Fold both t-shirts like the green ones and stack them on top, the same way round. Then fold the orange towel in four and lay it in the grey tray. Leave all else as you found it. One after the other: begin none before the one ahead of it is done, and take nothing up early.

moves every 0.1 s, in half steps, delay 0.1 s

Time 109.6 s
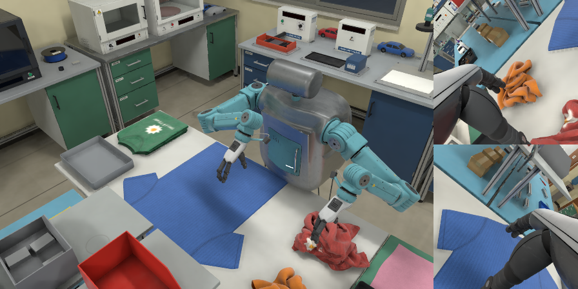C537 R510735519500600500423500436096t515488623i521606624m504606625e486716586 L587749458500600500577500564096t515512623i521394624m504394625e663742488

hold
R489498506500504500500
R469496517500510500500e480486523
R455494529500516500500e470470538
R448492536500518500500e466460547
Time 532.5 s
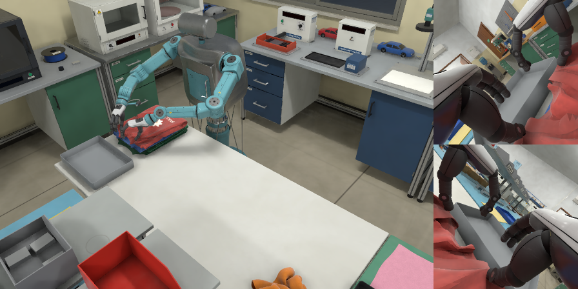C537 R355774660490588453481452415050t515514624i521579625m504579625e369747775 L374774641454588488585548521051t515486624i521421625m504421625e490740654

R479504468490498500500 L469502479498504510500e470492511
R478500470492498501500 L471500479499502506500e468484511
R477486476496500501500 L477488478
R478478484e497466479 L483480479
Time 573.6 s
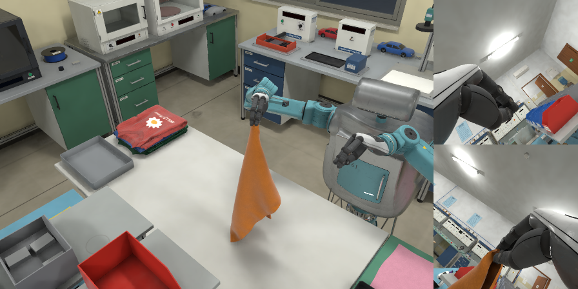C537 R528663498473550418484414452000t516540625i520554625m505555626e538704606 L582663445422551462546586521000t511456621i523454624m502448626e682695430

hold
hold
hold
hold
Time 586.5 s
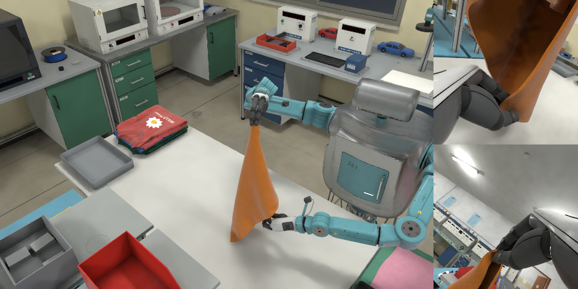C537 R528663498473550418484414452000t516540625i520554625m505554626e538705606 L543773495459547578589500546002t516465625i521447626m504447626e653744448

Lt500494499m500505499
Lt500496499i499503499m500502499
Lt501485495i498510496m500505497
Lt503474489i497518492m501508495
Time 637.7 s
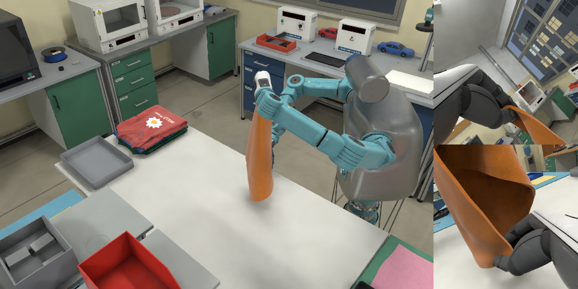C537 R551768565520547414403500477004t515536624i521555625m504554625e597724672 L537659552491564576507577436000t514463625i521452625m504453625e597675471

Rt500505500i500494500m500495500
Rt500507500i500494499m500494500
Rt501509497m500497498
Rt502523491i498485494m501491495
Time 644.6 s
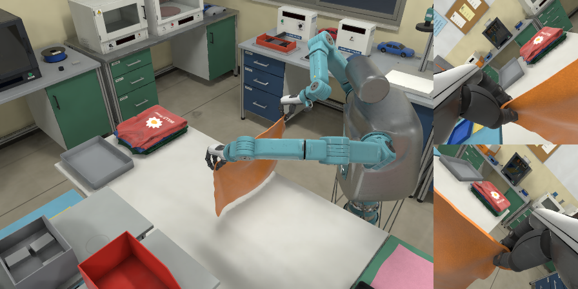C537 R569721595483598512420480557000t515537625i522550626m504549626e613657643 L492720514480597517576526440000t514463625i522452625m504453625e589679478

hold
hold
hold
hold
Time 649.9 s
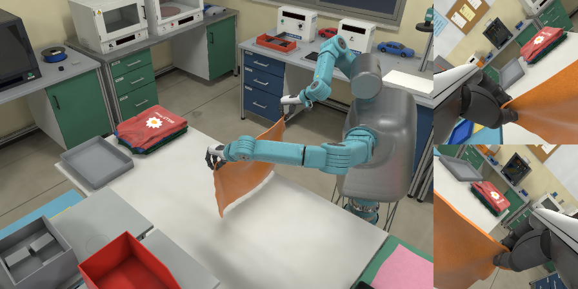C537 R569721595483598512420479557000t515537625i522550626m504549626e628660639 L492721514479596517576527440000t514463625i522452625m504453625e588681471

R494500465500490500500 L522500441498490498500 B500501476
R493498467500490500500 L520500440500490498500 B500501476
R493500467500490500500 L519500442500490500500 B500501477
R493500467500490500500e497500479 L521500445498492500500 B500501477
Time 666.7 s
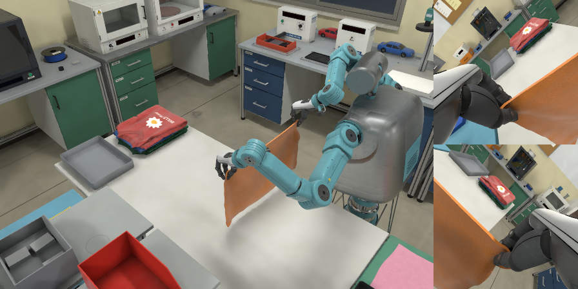C537 R581722584488599508420485558000t514538625i522550625m504549626e638667632 L502722502489599509576514437000t514463625i522452625m504453625e578723474

hold
hold
hold
hold
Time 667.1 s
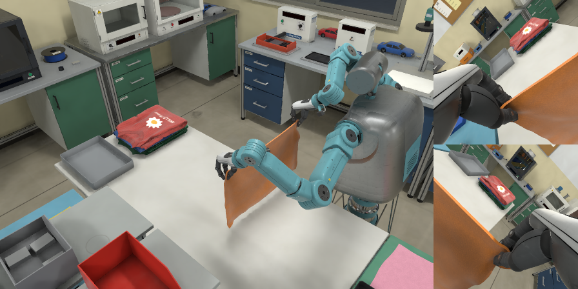C537 R581722584488599508420485558000t514538625i522550625m504549626e638667632 L502722502489599509576514437000t514463625i522452625m504453625e578723474

hold
hold
hold
hold
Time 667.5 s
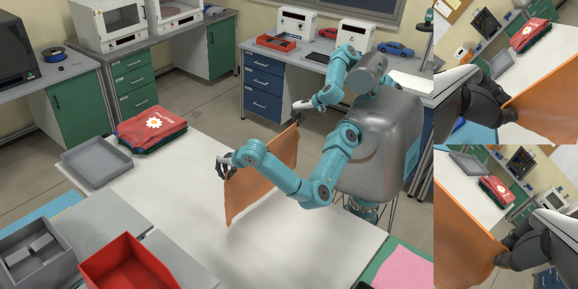C537 R581722584488599508420485558000t514538625i522550625m504549626e638667632 L503722502489599509576514437000t514463625i522452625m504453625e578723474

hold
hold
hold
hold
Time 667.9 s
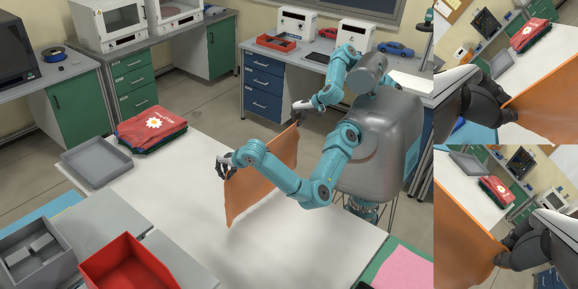C537 R581722584488599508420485558000t514538625i522550625m504549626e638667632 L503722502489599509576514437000t514463625i522452625m504453625e578723474

hold
hold
hold
hold
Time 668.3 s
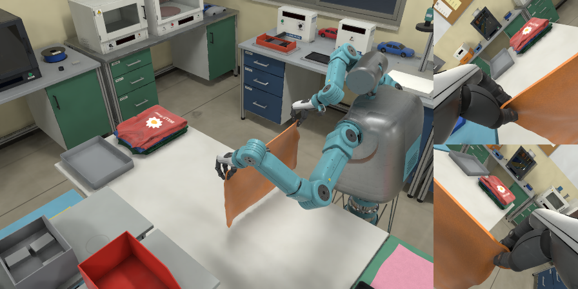C537 R581722584488599508420485558000t514538625i522550625m504549626e638667632 L502722502489599509576514437000t514463625i522452625m504453625e578723474

hold
hold
hold
hold
hold
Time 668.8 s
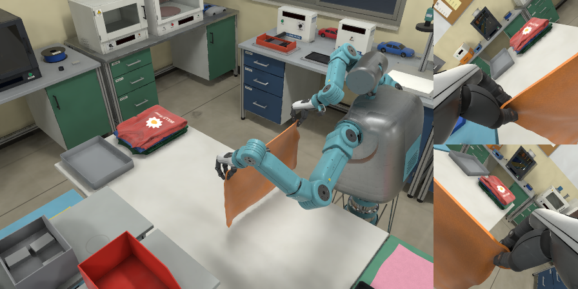C537 R581722584488599508420485558000t514538625i522550625m504549626e638667632 L502722502489599509576514437000t514463625i522452625m504453625e578723474

hold
hold
R495506505498498498500 L495508503498500498500
R491514509497496495500e500500510 L491516509496500497500
R486518512497494495500e500500512 L486518514494500497500
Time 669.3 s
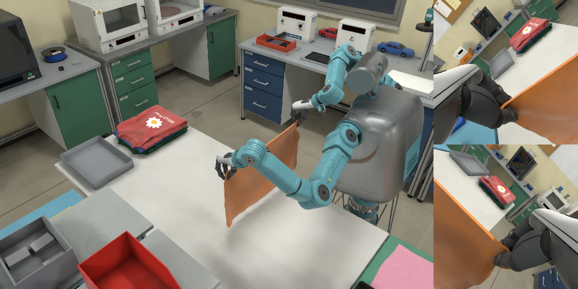C537 R581723585488599508419486557000t514538625i522550625m504549626e637668632 L502722502490599509576513437000t514463625i522452625m504453625e578723474

R484516514497494495500 L486516514496500497500
R481516515 L483516516496500497500
R479514519498500498500 L481514519498500498500
R478512523498500498500 L476514523498500498500
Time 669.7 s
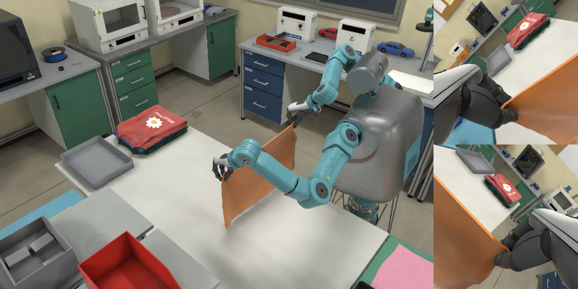C537 R578726587492599505417490555000t514538625i522550625m504549626e637669635 L499726505492600506577510436000t514463625i522452625m504453625e576722475

R476512524499500496500 L474512524498500498500
R474512526498500498500 L474512526498500498500
R471514528498500498500 L471512528498500498500
R471514530498500498500 L471514528
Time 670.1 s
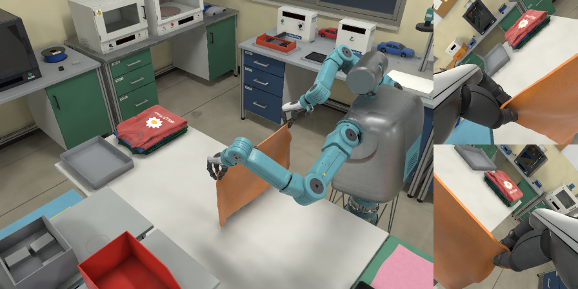C537 R573729592494600504417493555000t514538625i522550625m504549626e635672638 L494729510494600505577507436000t514463625i522452625m504453625e573719477

R471514530 L471514528498500500500
R471514530498500500500 L469516527
R469516529e486534522 L469516529498500500500
R469520527e484542524 L469518529
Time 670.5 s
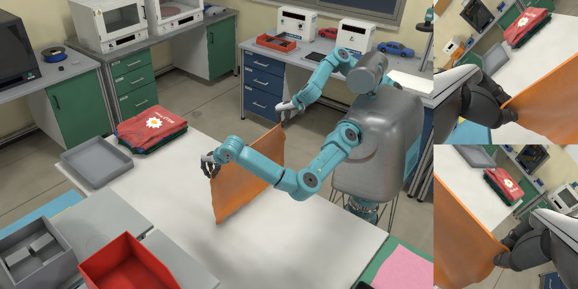C537 R566732599495600503417494555000t514538625i522550625m504549626e633676642 L488732516495600504577506436000t514463625i522452625m504453625e569716480

R469522527e487536518 L469522529
R471522528e487536516 L471524528
R473524528e487538516 L472526526
R473528528e487542516 L472528526
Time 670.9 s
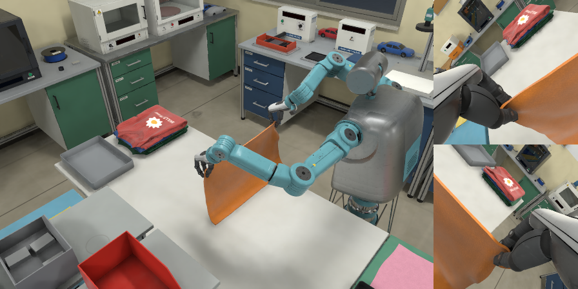C537 R560737604495600503417495555000t514538625i522550625m504549626e630684646 L481737522496600503577505436000t514463625i522452625m504453625e564713484

R471530528e487544516 L472528526502500502500
R474532526502500502500e490540513 L474530526e493494507
R474532524e492538511 L474532526e485490518
R474532524502500502500e492540509 L474532524502500502500e485492520
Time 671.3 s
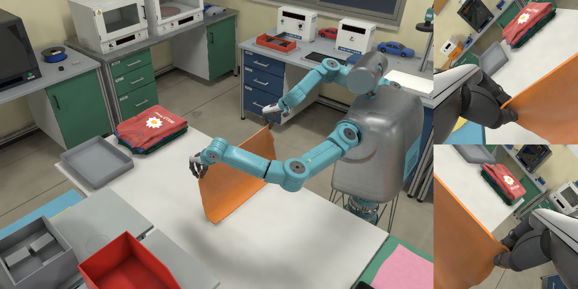C537 R554743610495600503417494555000t514538625i522550625m504549626e628693649 L475743528495600504577506436000t514463625i522452625m504453625e561711488

R476532524502500502500e494536509 L474530524e485492518
R476532523e495536507 L476532523502500502500e485488520
R478532523502500502500e497540508 L476532521502500502500
R478532521501498504500e495536505 L478532521504498503500
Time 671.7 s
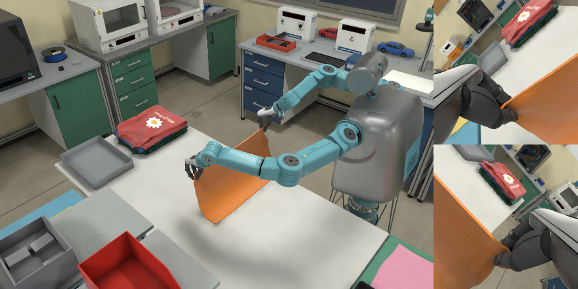C537 R548750615494600504417492555000t514538625i522550625m504549626e626701650 L470750533494600505577508436000t514463625i522452625m504453625e557709492

R478532521e495536503 L478532521
R481532519502500502500e498538502 L479530519502500502500e484490526
R481530519502500502500 L481530519e484488526
R481528517502500502500 L481528517501500504500e484492524
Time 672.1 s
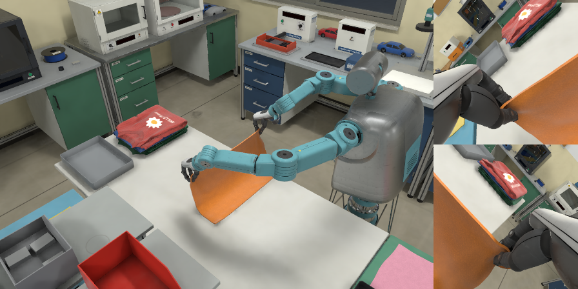C537 R544757620492600505417491555000t514538625i522550625m504549626e625709651 L465757537493600506577509437000t514463625i522452625m504453625e554707498

R483526518502500502500 L483528516e486498526
R483526516501500504500e498526498 L484526514502500502500e485498528
R485524516e500534500 L484526514e485500528
R486524514502500502500 L486522514502500502500e488504524
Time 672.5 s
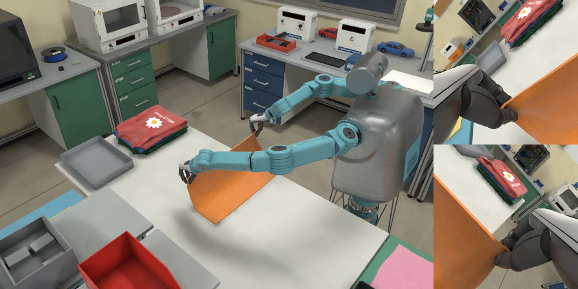C537 R540763624490599506417488555000t514538625i522550625m504549626e625714650 L461763541491599507577512437000t514463625i522452625m504453625e551706503

R488522512 L486520512e488506524
R488520510 L488520510
R491516509500500502500 L491516509502500502500
R495510507 L493510505
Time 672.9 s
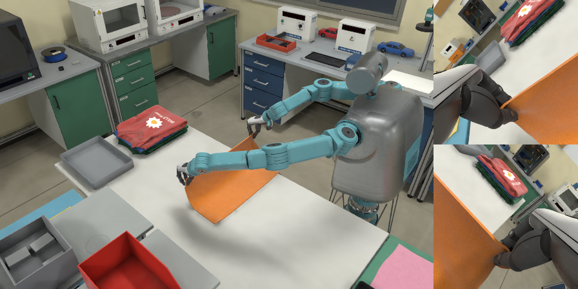C537 R537768626489599507417487555000t514538625i522550625m504549626e625718649 L458767544490599508577513437000t514463625i522452625m504453625e548707509

hold
hold
hold
L500500500
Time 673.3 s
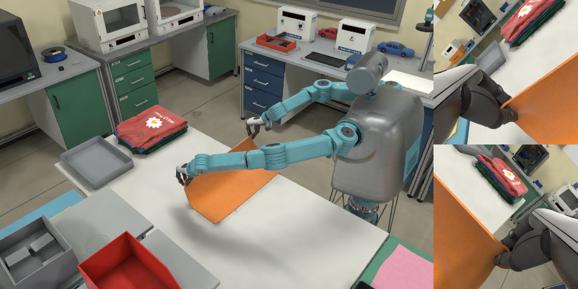C537 R536769627489599507417487555000t514538625i522550625m504549626e625719649 L457769545489599509576514437000t514463625i522452625m504453625e547708510

R500500500
hold
hold
R507500493502502502500 L507500495
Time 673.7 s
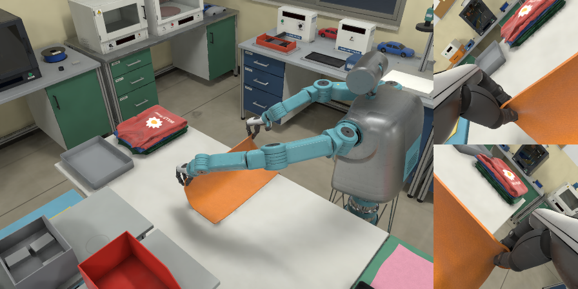C537 R536769627489599507417487555000t514538625i522550625m504549626e625719649 L457769545489599509576514437000t514463625i522452625m504453625e547708510

R514502488504504503500 L516502488502502502500
R519502485504504503500 L521502483e516494464
R521502483503504505500e503514507 L523502483504502503500e518494464
R523504481503506505500e504522503 L523504483505504505500e520500461
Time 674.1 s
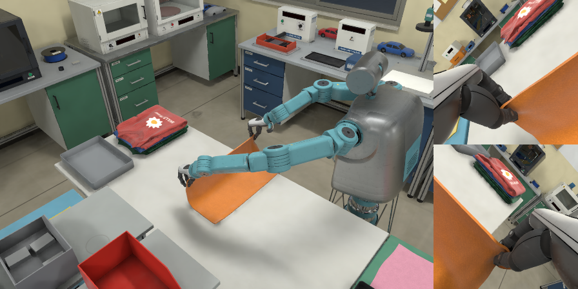C537 R538769625487599509419484556000t514538625i522550625m504549626e625719649 L460769542488599509576515437000t514463625i522452625m504453625e549708505

R524506477503506505500e502520498 L526506480505504505500
R526506474503506505500e503522496 L528508474505502505500
R528508474505504505500e503526496 L530508474505502505500
R528510474507502507500e503526496 L530508474507502507500
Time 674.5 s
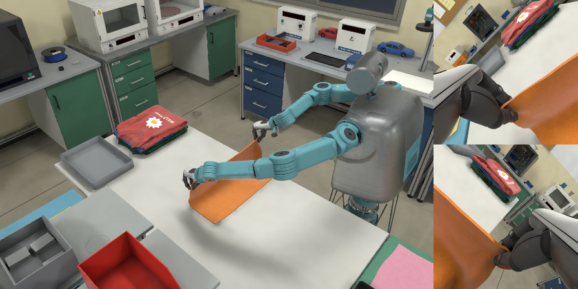C537 R543770621484598512422480559000t514538625i522550625m504549626e626724649 L465770538485598513574520436000t514463625i522452625m504453625e555709496

R529512472509500509500e505528497 L531510473509500509500
R529514470508500511500e505534493 L531512471509500509500
R531516471508500511500e508540491 L531514471511500510500
R531518473508500511500e508544487 L529518472510500512500
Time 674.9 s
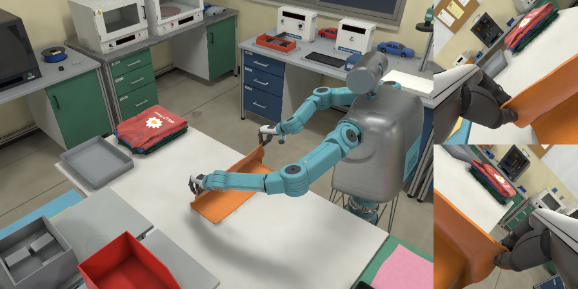C537 R549772615477596518424471558000t514538625i522550625m504549626e627730649 L471772533478596519572529437000t514463625i522452625m504453625e564717485

R528520474510500512500e509546483 L527522472510500512500
R526526474510500512500e511548482 L526524474510502512500
R524530476510500512500e513548480 L526528476512502512500
R524532477510500514500e516546478 L524532477512500512500
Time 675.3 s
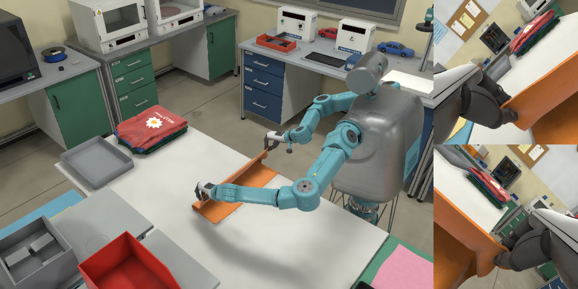C537 R555777609469592524427460556000t514538625i522550625m503549626e629740646 L477776527470592526569539439000t514463625i522452625m504453625e573729478

R522532479510500514500e518546479 L522532479512500512500
R519532481510500512500e518546479 L519532481510500512500
R517532484510500512500e520544479 L517532482510500512500
R516532486510500512500e522542479 L517530484511500510500
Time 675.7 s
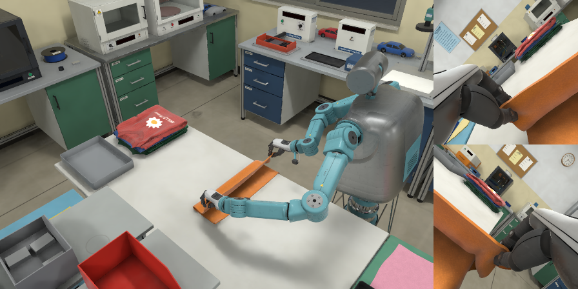C537 R560783605460586531431450553000t514538625i522550625m503549626e632750641 L482783523462586533564551443000t514463625i522452625m504453625e582742477

R516530486508500511500e522540477 L515530484509500509500
R514528486508500511500e520534479 L514528486509500509500
R514524486507500509500e517526480 L512524488509500509500
R512520490507500507500e515522484 L512520490507500507500
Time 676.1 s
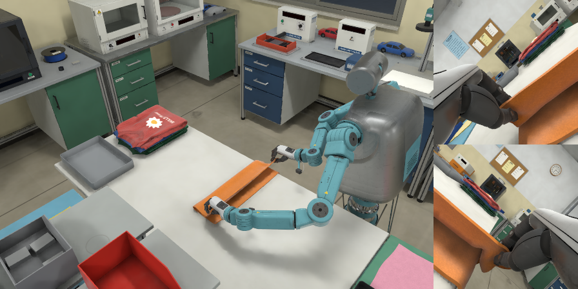C537 R563789602453580536436440549000t514538625i522550625m503549626e637758637 L485789520456581539560559446000t514463625i522452625m504453625e588754481

R509518491505500507500e514518486 L510518489505500505500
R505510495e509512491 L505510495
R503502496e502504498 L502504498
hold
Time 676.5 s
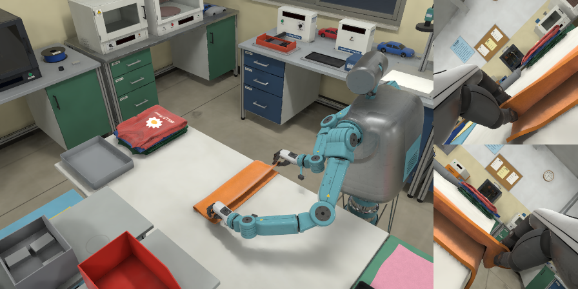C537 R565793601449577539439436547000t514538625i522550625m503549626e640762634 L486792518452577543558564449000t514463625i522452625m504453625e591759484

hold
hold
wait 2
R502502498498498498500 L502502498502500502500
R505504497495498493500e510510504 L505506495503500505500
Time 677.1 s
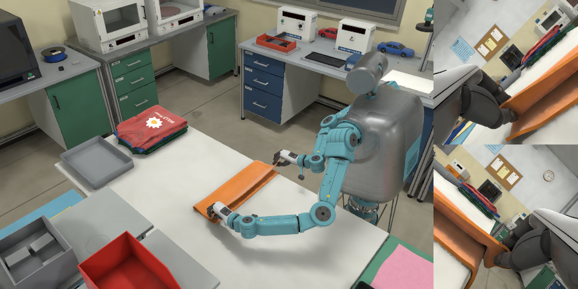C537 R565793600449577539439436547000t514538625i522550625m503549626e639762634 L487793518453577542558564449000t514463625i522452625m504453625e591759484

R505506497493498491500 L505508493503500505500
R502504498493498491500e512512502 L505506495503500505500
R502502498
hold
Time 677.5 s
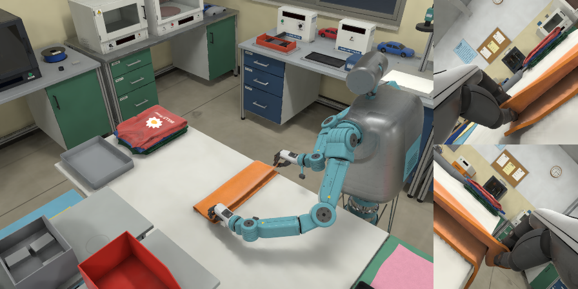C537 R566794600453581535435442548000t514538625i522550625m503549626e641764634 L487794517450575544556567450000t514463625i522452625m504453625e592762485

R500500500
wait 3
Rt503524490i498487494m501496496 Lt503477490i498511494m501503497
Rt502503497i499505499m500510499 Lt502497497i499493500m500488500
Rt501488499i499517501m501519499 Lt501511499i500482501m501484500
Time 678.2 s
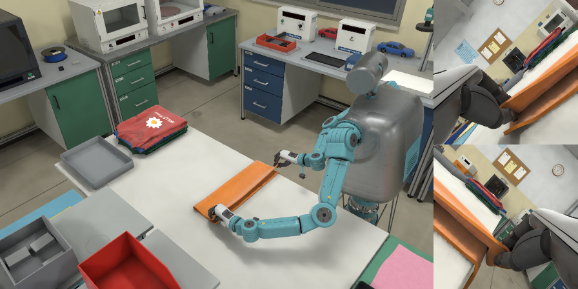C537 R566794599454582535434442549000t515538625i523550626m503550626e642765634 L488794517450574544555567451000t514463625i522451625m504452625e593762485

Rt500484500i497519500m501518500 Lt500515500i499480500m501480500
Rt501483500i497519499m501514500 Lt500517501i499482499m501485500
Rt500492500i499508499m500505500 Lt500508501i499492500m500492500
Rt500498500i500502500 Lt500506501i500499500m500498500
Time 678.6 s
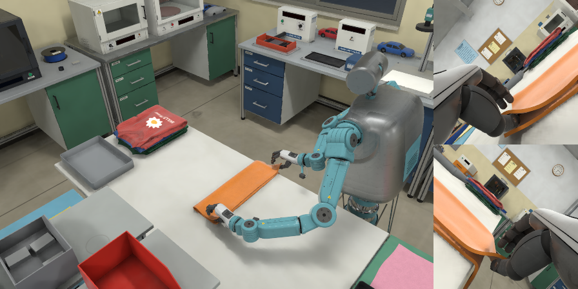C537 R566794599454582535434442549028t515526624i521568626m504569625e642765634 L487794517450574544555567451025t515472624i521432625m505432625e592762485

Rt500501500i501498500 Lt500505501
Rm500499500 Lt500506501
Ri500499500
Lt500506501
L502504498t500507501
R500496500498498500500 L503502494504500503500
R504492503e507508505 L507500493505500505500
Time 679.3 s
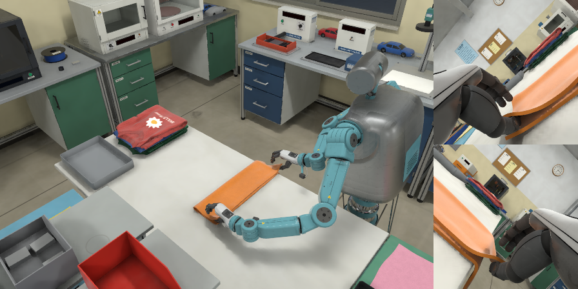C537 R566794600454582535434442549030t515524624i521570625m504569625e642765634 L488793517450574544555567451029t515474624i521430625m505430625e593762485

R511494510498498498500e516514513 L512500488
R518496515498496498500e521518522 L517500482
R523498520498494498500e526522526 L520500479
R525498522498494498500e532526527 L522500477498500498500t499504501
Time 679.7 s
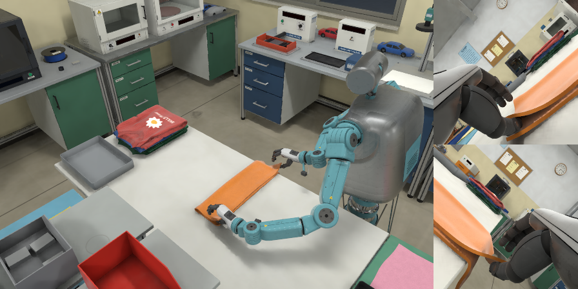C537 R568792601454583532433444548030t515524624i521570625m504569625e644767637 L490792515448572546554570452032t516477624i521431625m505430625e595763485

R523498524498494498500e537526524 L524498476497500495500
R521496524498494498500e537524522 L524494474495500493500t499503501
R518496525498494498500e537522522 L522492477495500493500
R516496525498494498500e535520520 L517488484495500495500t499501500
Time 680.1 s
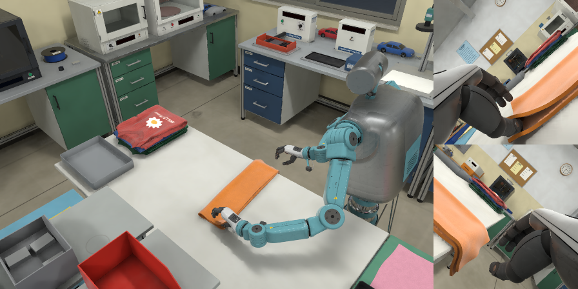C537 R573792606454584529429446546030t515524624i521570625m504569625e652772643 L495792510450574544556567451034t515479625i521431625m505430625e599760481

R511496518e524512516 L511482494495502495500t500497499
R505496509500498500500e509504508 L509480497t500496499
L506486499498502498500
Lt500498500
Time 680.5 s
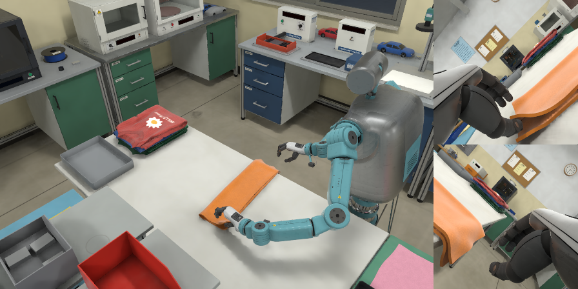C537 R575791610454585527427447544030t515524624i521570625m504569625e657775646 L498789507453578542558563448032t515478625i521431625m505430625e602756478

hold
hold
hold
R485496504502498500500t500494500i500506500m500507500 L515494484t500506500i500494500m500494500
R470492509t500488500i500512500m500512500 L527488470498498498500t500511500i500489500m500489500
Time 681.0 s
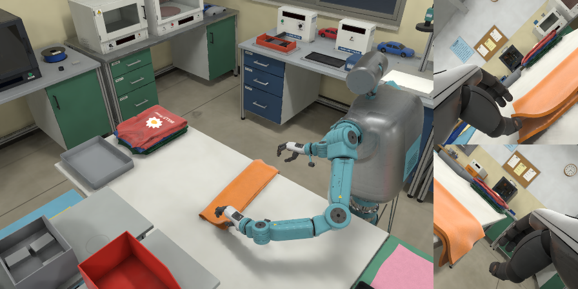C537 R575791610454585527427447544030t515524624i521570625m504569625e657775646 L498788507454578542558563448031t515476625i521431625m505430625e602756477

R471490518500498500500t500483500i500517500m500517500 L524482477498500498500t500516500i500484500m500484500
R477488527500496500500t500481500i500518500m500518500 L509474497500504500500t500518500i500482500m500483500
R485486544t500485500i500514500m500514500 L497462520502506502500t500516500i500485500m500485500
R493486556 L490450537502506502500
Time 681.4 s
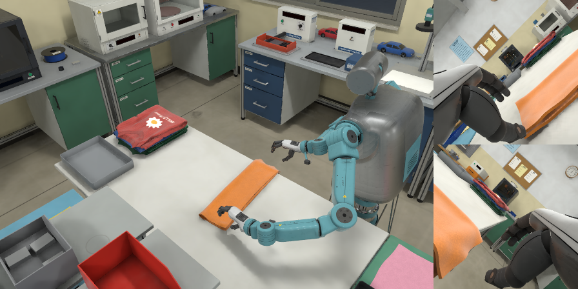C537 R570789613454585527426447542062t515508624i521586626m504586625e655773648 L502784503455579542558562447061t515491625i521415626m504415625e606753474

R504486565502496502500e519488558 L486444552502506502500
R512486567e526486565 L486444563502508502500
R515488561502496502500 L490458565504508503500
R516490551 L496476562504508503500
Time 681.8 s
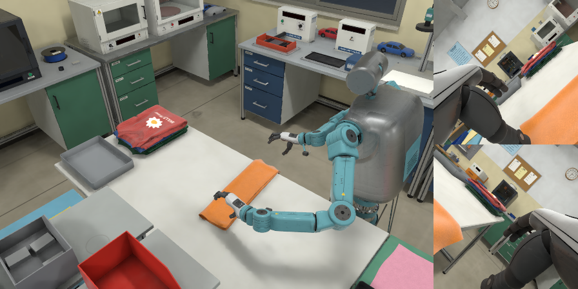C537 R570786626452584526426445540080t515499624i521594626m504594625e659771659 L500773514456578545554563445080t515501625i521406625m504405625e603748472

R515492545501498504500 L506490564504506503500
R516494541501498504500 L513496569503504505500
R518494539503498505500 L521498574503504505500
R520494540503498505500e532488538 L528498577506504503500
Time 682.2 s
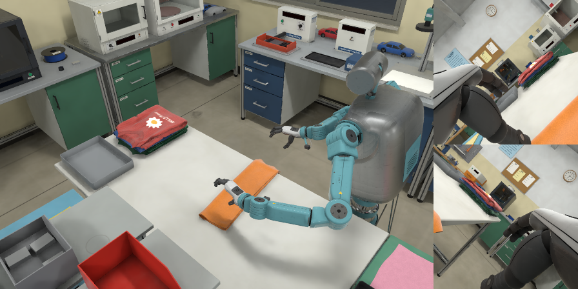C537 R573784636450583526427443538080t515499624i521594626m504594625e666770668 L501770528456575549551566444081t515501625i521406625m504405625e601747472

R520494538503498507500 L535498583506506503500
R518494537501498506500 L541498588504506503500
R519496535501498504500 L546500592504504503500
R519496533503496505500 L550500595504504503500
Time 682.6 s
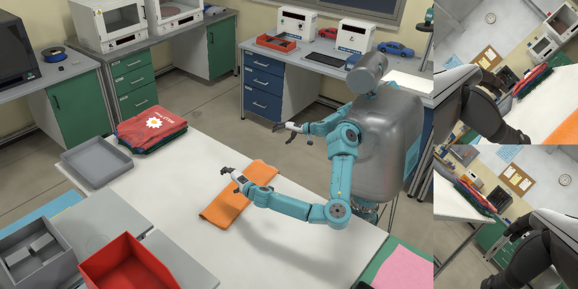C537 R577782645446580527428440535080t515499624i521594626m504594625e673767675 L508769546456573552547568444081t515501625i521406625m504405625e600746472

R521496532503496505500 L554498594505506505500
R521498532503498507500e534488526 L558498592505506505500
R520498527503498507500 L558500592506506503500
R518498525503498505500 L558500590504506503500e435466514
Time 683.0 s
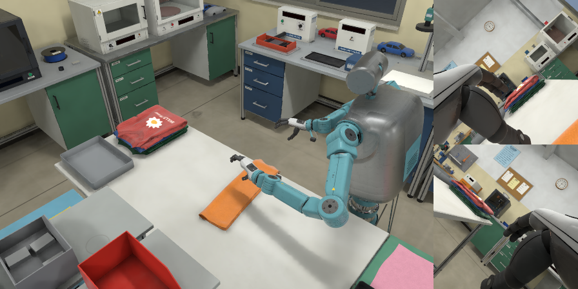C537 R581782652442577527430436532080t515499624i521594626m504594625e681765681 L519769566456570556543572445081t515501625i521406625m504405625e595740471

R521500522501498504500 L557500584503506505500e431474523
R521500520503498507500 L558500580505506505500e430482531
R520502517504498511500 L555502574508506503500
R518502513504496513500 L552506569508506503500
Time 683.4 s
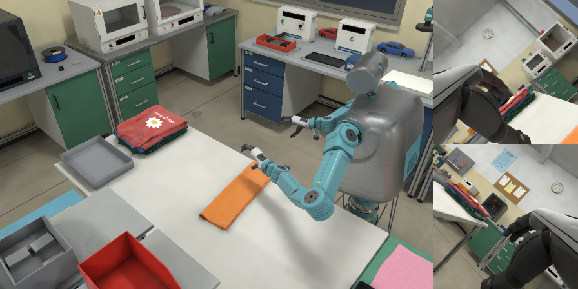C537 R585781657439574528432433530080t515499624i521594626m504594625e688763684 L531769585456567560539574446081t515501625i521406625m504405625e580735476

R520504511504496513500 L554512567507506505500
R520504513506498513500 L556516568507508505500
R520504511506498513500 L556518568510508504500
R519504509506496513500 L554520565510508504500
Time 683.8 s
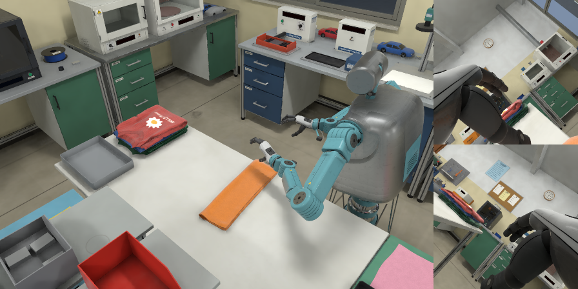C537 R589781660431567529438426526080t515499624i521594626m504594625e695763685 L543771600456562565534579449081t515501625i521406625m504405625e576747484

R517504509504498511500 L555522563508508503500e527578549
R517506509504498511500 L553522561508508503500e527568549
R515506505504498511500 L552524557508508503500e531562547
R516506503504498511500 L550524553508508503500
